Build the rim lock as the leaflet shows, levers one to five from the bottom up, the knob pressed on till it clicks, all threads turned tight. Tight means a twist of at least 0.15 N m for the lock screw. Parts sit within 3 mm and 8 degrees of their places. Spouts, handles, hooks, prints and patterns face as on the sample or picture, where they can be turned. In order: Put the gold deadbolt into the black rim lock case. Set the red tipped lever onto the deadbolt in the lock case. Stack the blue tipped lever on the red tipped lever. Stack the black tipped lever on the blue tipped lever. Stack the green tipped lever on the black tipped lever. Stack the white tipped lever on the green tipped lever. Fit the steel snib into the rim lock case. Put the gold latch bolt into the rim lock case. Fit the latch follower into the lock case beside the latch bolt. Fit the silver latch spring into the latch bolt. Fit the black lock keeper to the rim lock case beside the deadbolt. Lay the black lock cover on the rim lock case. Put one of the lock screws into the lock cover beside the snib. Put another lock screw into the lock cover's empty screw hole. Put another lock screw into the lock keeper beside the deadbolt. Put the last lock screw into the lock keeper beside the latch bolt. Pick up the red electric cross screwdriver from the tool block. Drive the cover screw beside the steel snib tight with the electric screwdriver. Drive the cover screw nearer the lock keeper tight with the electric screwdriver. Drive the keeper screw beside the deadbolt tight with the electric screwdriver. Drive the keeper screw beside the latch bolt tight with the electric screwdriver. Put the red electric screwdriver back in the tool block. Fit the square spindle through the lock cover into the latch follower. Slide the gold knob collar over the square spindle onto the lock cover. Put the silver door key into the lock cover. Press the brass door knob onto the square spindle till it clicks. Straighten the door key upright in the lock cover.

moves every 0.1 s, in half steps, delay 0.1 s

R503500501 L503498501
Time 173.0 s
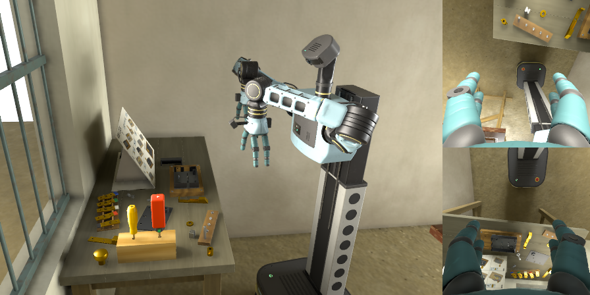C524 R529627607500600500525500403111t519434631i519566631m481566631r481434631e529586683 L529623516500600500474500597112t519566631i519434631m481434631r481566631e594582478

R503494501 L503494501
R503482501e499484498 L503482501e498484501
R501466502e500468500 L501466502e498466501
R501450502e500454500 L502450503e497452502
R502440503e499450498 L504440502e497448502
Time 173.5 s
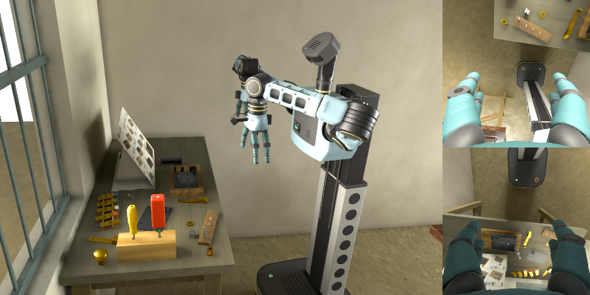C524 R529622607500600500525500403111t519434631i519566631m481566631r481434631e529581682 L529618516500600500474500597112t519566631i519434631m481434631r481566631e594577478

R504440502e499448498 L503440501e497448502
R503446501e499448498 L503446501e498448501
R502450499e499450498 L501450502e498450501
R502452499e499452498 L501452502e498452501
R503454501e500454500 L501454502e498454501
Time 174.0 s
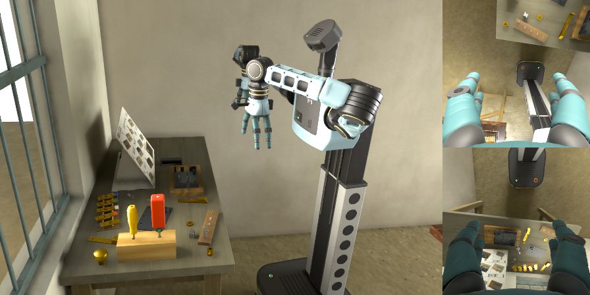C524 R529609607500600500525500403111t519434631i519566631m481566631r481434631e529570682 L529606516500600500474500597112t519566631i519434631m481434631r481566631e594566478

R502454503e500456500 L503454501e498454501
R502460503e498458501 L503460501e499456498
R501474502e498466501 L503472501e499464498
R503488501
hold
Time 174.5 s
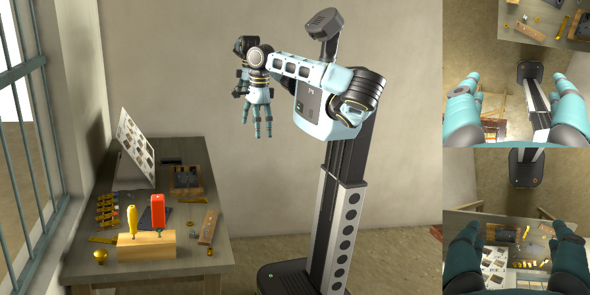C524 R529602607500600500526500403111t519434631i519566631m481566631r481434631e529561682 L529598516500600500474500597112t519566631i519434631m481434631r481566631e594557478

hold
hold
hold
B502500497
B508499489
B517498479
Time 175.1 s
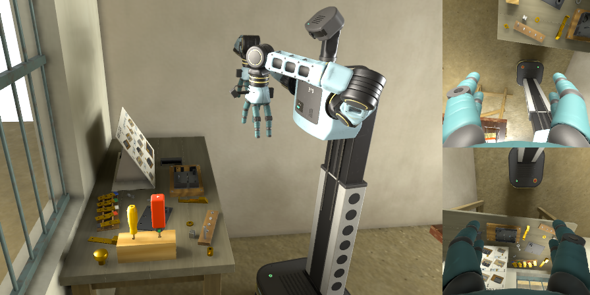C524 R528602608500600500524500403111t519434631i519566631m481566631r481434631e529561683 L527598516500600500476500597112t519566631i519434631m481434631r481566631e591557478

B526497468
B533495459
B540494450
B545493443
B549492438
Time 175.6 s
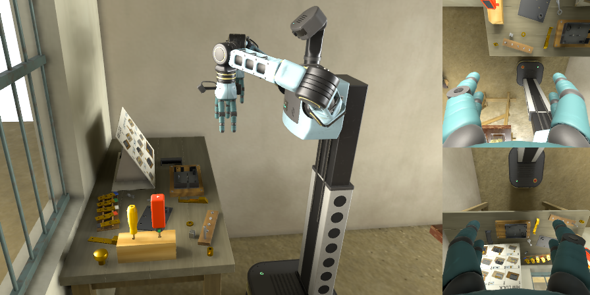C524 R511602621500600500508500400111t519434631i519566631m481566631r481434631e526561695 L495599530500600500492500600112t519566631i519434631m481434631r481566631e553557482

B552492434
B554491432
R502500503 B554491431
B553491433
B551492436
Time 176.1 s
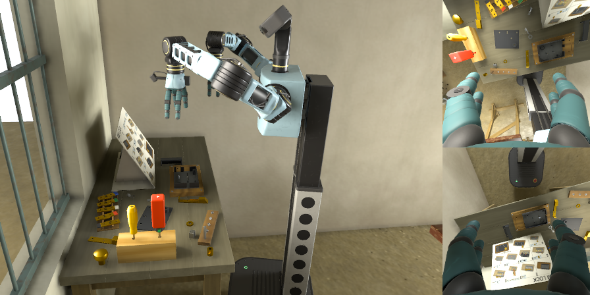C524 R491602645500600500483500402111t519434631i519566631m481566631r481434631e524561713 L453599562500600500517500599112t519566631i519434631m481434631r481566631e497557501

B547493441
B542494447
B536494454
B529496463
B521497473
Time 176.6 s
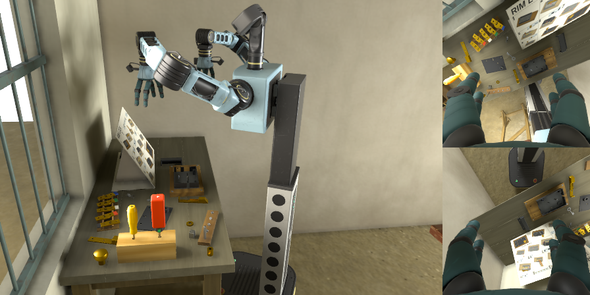C524 R481602667500600500464500407111t519434631i519566631m481566631r481434631e526561727 L427599593500600500535500594112t519566631i519434631m481434631r481566631e459557523

B513499483
hold
hold
hold
hold
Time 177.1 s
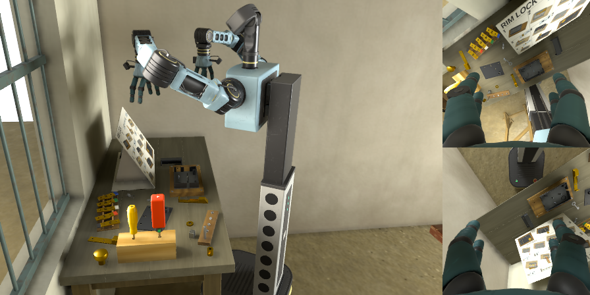C524 R481602670500600500462500408111t519434631i519566631m481566631r481434631e527561729 L425598597500600500538500592112t519566631i519434631m481434631r481566631e454557527

hold
Lt500499500i500501500m500501500r500499500
L499506496t500488500i500512500m500512500r500488500
L504512483t500488500r500488500
L503524467498498501500t500489500i500511500m500511500r500489500
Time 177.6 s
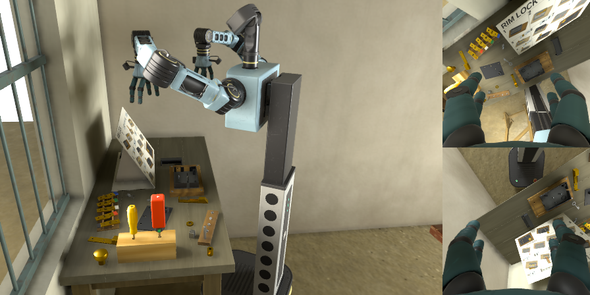C524 R480602670500600500462500408111t519434631i519566631m481566631r481434631e526561729 L424600596500600500538500592098t519556631i519443632m481443632r481557632e454558527

L498538453t500489500i500511500m500511500r500489500
L494556439497496499500t500489500i500511500m500511500r500489500
L490570426496496501500t500489500i500511500m500511500r500489500
L489580417496496501500t500489500i500511500m500511500r500489500
L490582411494496502500t500489500i500511500m500511500r500489500
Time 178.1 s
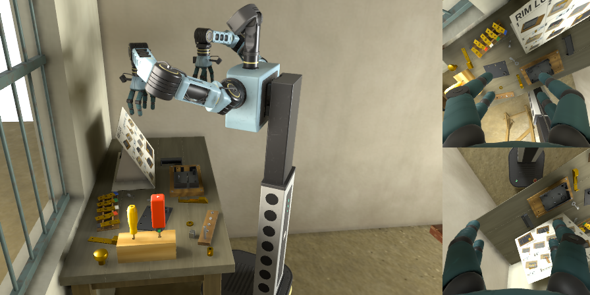C524 R480602670500600500462500408111t519434631i519566631m481566631r481434631e526561729 L422612582500600498536502593066t519540631i519458632m481458632r481542632e457568516

L492584410493496500500t500489500i500511500m500511500r500489500
L492582410493496500500t500489500i500511500m500511500r500488500
L491582413496496501500t500495500i500506500m500506500r500494500
L491584413496496501500t500496499i500506499m500506499r500494499
L490584411494494502500t500496499i500506499m500506499r500494499
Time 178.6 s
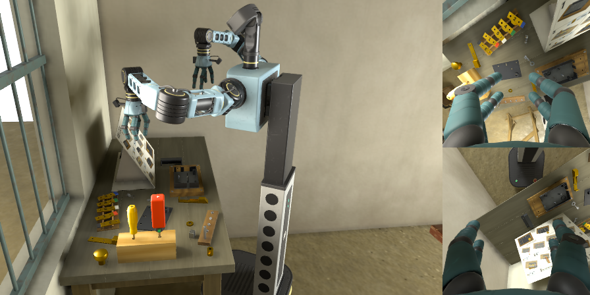C524 R480602670500600500462500408111t519434631i519566631m481566631r481434631e526561729 L420631562501600495533505594040t519527631i519471631m481471631r481529631e466583505

L490584411t500488497i500517496m500517496r500483496
L490584411494496502500t500496499i500506499m500506499r500494499
L490584411493496500500t500504501i500498501m500498501r500503501
L489584409493494500500
L489582409494494502500i500495501m500495501r500505501
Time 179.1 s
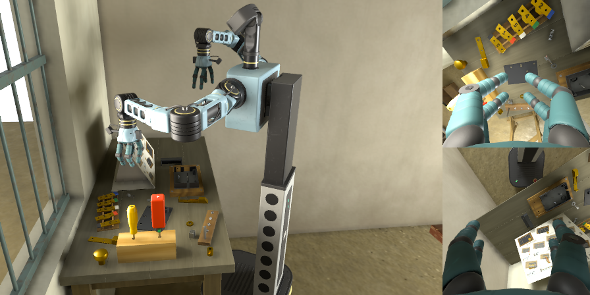C524 R480602670500600500462500408111t519434631i519566631m481566631r481434631e526561729 L417651542501600491529508595031t519524631i519477631m481477631r481523631e476593499

L489584409494496502500e526508488
L489584409494496502500
L488584412494496502500
L488582412494496502500
L489580414494496502500
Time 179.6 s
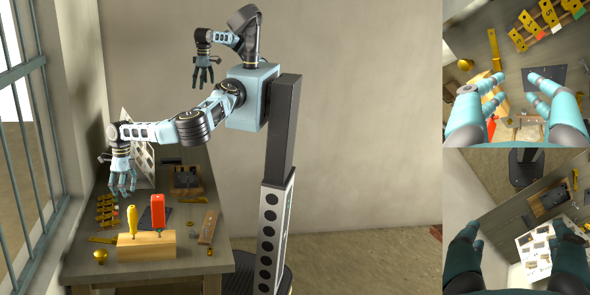C524 R480602670500600500462500408111t519434631i519566631m481566631r481434631e526561729 L414670522502599487526512596035t519526631i519475631m481475631r481525631e480595498

L488576415494496502500
L490566426495496503500
L490554440
L494538458497498502500
L497524473
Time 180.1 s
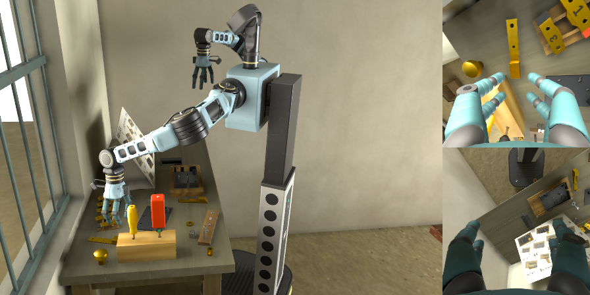C524 R480602670500600500462500408111t519434631i519566631m481566631r481434631e526561729 L412685506502599484523515596035t519526631i519474631m481474631r481525631e476594499

hold
L501504497
L502504499
L503508501
L503516501
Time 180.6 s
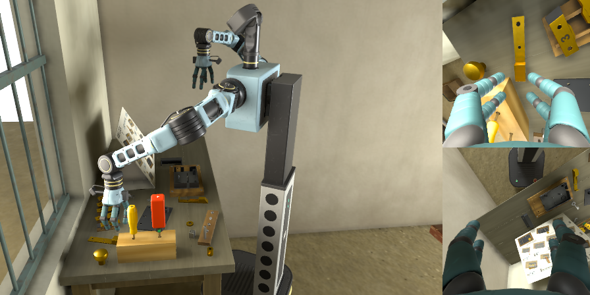C524 R480602670500600500462500408111t519434631i519566631m481566631r481434631e526561729 L412687504502599483523516596035t519526631i519474631m481474631r481525631e475594499

L501524502
L501522502
L501516502
L503508501
hold
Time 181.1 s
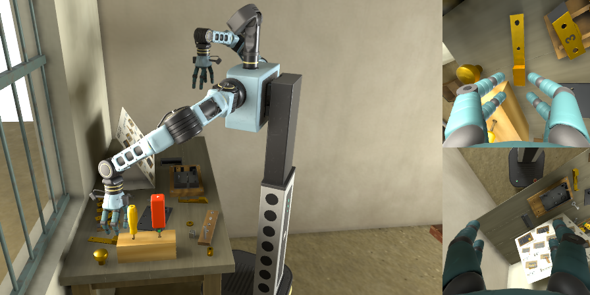C524 R480602670500600500462500408111t519434631i519566631m481566631r481434631e526561729 L411692504502599483523516596035t519526631i519474631m481475631r481525631e472594501

hold
hold
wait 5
L506496501
hold
hold
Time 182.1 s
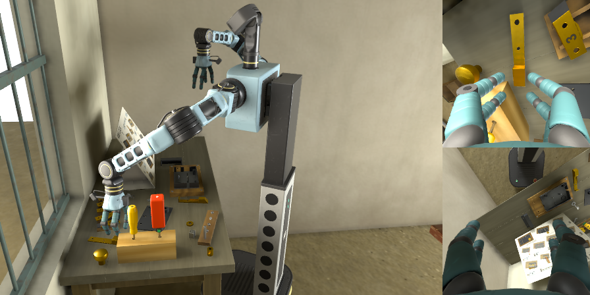C524 R480602670500600500462500408111t519434631i519566631m481566631r481434631e526561729 L412692504502599483523516596035t519526631i519474631m481475631r481525631e473594501

hold
hold
hold
hold
hold
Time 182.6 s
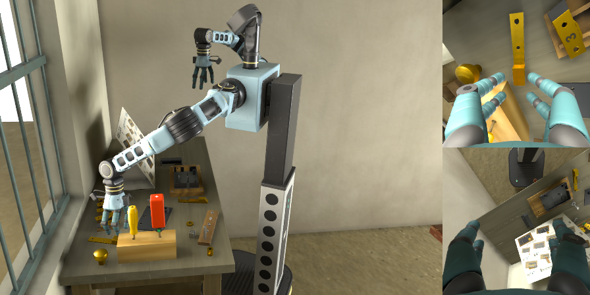C524 R480602670500600500462500408111t519434631i519566631m481566631r481434631e526561729 L412692504502599483523516596035t519526631i519474631m481475631r481525631e473594501

L504488502t500503500i500496500m500496500r500504500
L504476502t500509500i500491500m500491500r500509500
L503452501500498500500
L503430501m500493500
L503404501500498500500e538494482
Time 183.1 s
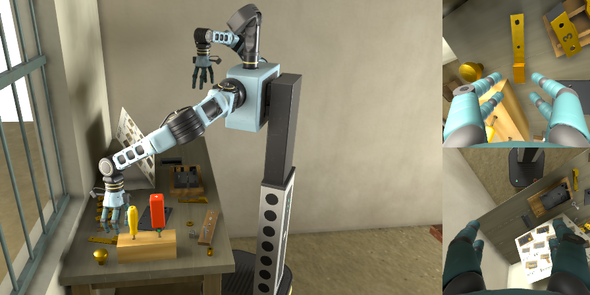C524 R480602670500600500462500408111t519434631i519566631m481566631r481434631e526561729 L412686504502599484523516596050t519534631i519467631m481468631r481533631e477594499

L503384501500498500500m500499500
L503372501500498500500
L504368499500496500500
L513372498501486497500
L527386497502474496500
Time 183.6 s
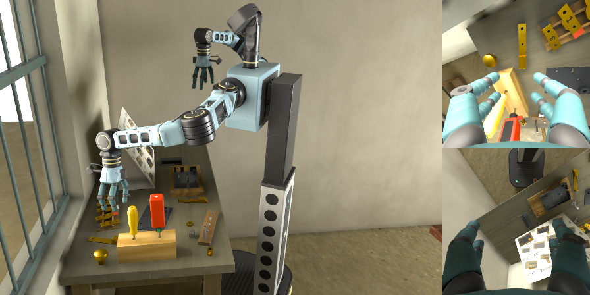C524 R480602670500600500462500408111t519434631i519566631m481566631r481434631e526561729 L412660504501599484520515597052t519534631i519466631m481466631r481534631e486593496

L543428496504454495500
L550476496506436494500
L538524499508426495500e511508498
L515556505509422496500e494506502
L497574507511422498500e482506505
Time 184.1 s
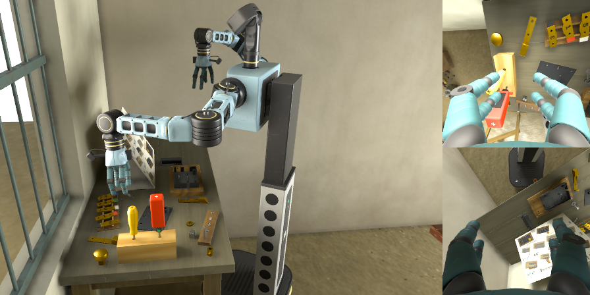C524 R480602670500600500462500408111t519434631i519566631m481566631r481434631e526561729 L420652504510599491480511597052t519534631i519466631m481466631r481534631e490594495

L488580508511422498500e471500507
L487582509512424500500e469500508
L487582509511424502500e474500507
L487580509511422502500e477500508
L487580509509422503500
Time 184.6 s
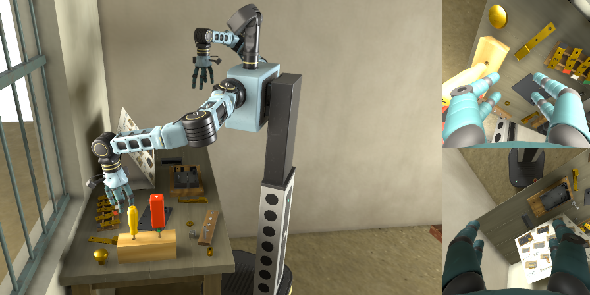C524 R480602670500600500462500408111t519434631i519566631m481566631r481434631e526561729 L417671506512599507428504569053t519535631i519466631m481466631r481534631e483594496

L487580509510424501500
L487578509508426502500
L488570508508434502500
L492558505507444503500
L495540503505460504500
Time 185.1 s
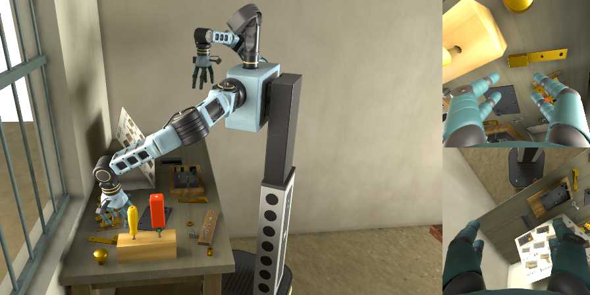C524 R480602670500600500462500408111t519434631i519566631m481566631r481434631e526561729 L413688508505598519402501520053t519535631i519466631m481466631r481534631e476594499

L498526504504474502500
hold
hold
hold
hold
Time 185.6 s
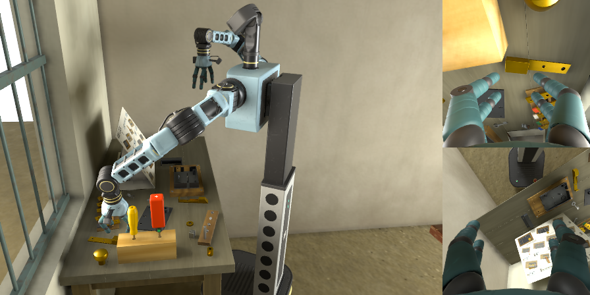C524 R480602670500600500462500408111t519434631i519566631m481566631r481434631e526561729 L413693508501598521400500505053t519535631i519466631m481466631r481534631e474594500

L503498501
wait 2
L501506502
L501514502
L501530502498500501500
L503540501
L504538502
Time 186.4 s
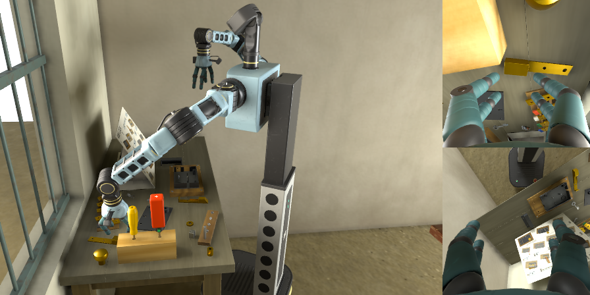C524 R480602670500600500462500408111t519434631i519566631m481566631r481434631e526561729 L412697508501598521400500505053t519535631i519466631m481466631r481534631e470594502

L503528501t500495500i500505500m500505500r500495500
L503514501
L503506501t500495500i500505500m500505500r500495500
Lt500495500i500505500m500505500r500495500
Lt500495500i500505500m500505500r500495500
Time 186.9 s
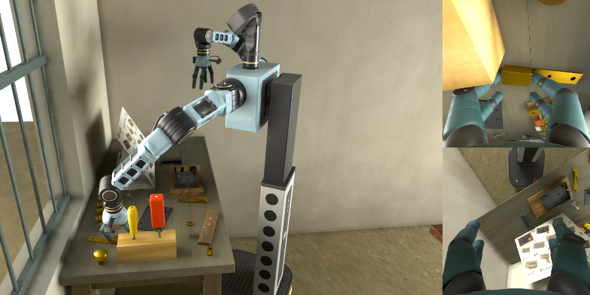C524 R480602670500600500462500408111t519434631i519566631m481566631r481434631e526561729 L412702508501598521400500505043t519530631i519470631m481470631r481530631e468595504

Lt500500499i500501500m500505500r500495500
Lt500501500i500499500m500505500r500495500
Lm500505500r500495500
Lm500505500r500495500
Li500501500m500505500r500495500
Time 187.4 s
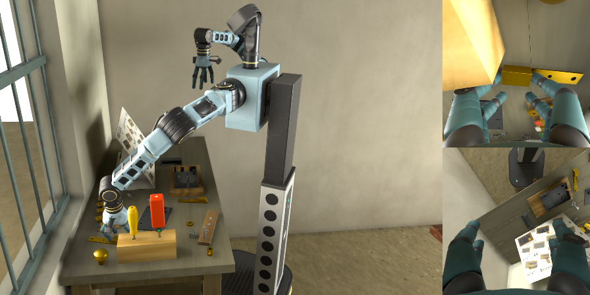C524 R480602670500600500462500408111t519434631i519566631m481566631r481434631e526561729 L412702508501598520400500505043t519530631i519470631m481478631r481522631e468595504

Lm500505500r500495500
Lm500505500r500495500
Lm500505500r500495500
Lm500505500r500495500
Lm500505500r500495500
